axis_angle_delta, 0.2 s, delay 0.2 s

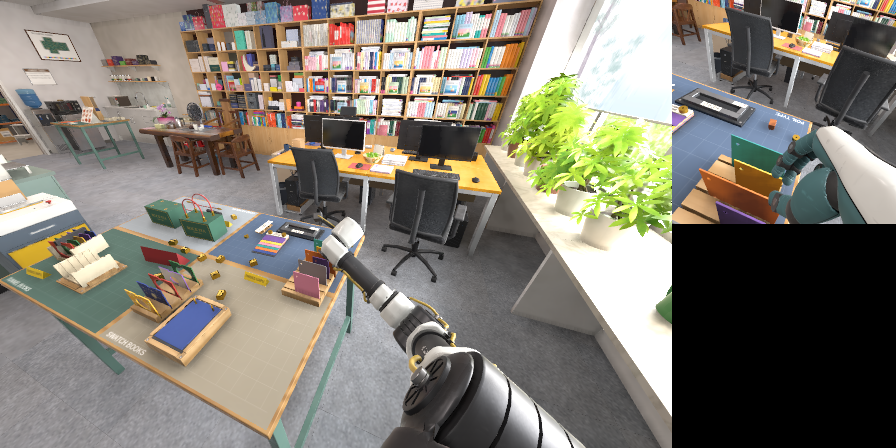R 537 -543 177, 41 12 -90, 40 -92 6, 12, tips 15 33 124, 24 61 125, 6 61 125, -10 40 66, -22 39 60. Base. Head -46 32. Camera 55 -70 712, 59 -60 -54, -72 -70 0

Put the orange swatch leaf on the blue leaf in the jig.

position: -0.1 0.1 -1.9; rotation: 0.44 -0.37 -0.82 0.2; thumb: 0.0 0.0 0.0; index: 0.0 0.0 0.0; ring: 0.0 0.0 -0.1; little: 0.0 0.0 0.0
base: 0.0 0.0 0.0
head: 0.2 0.0
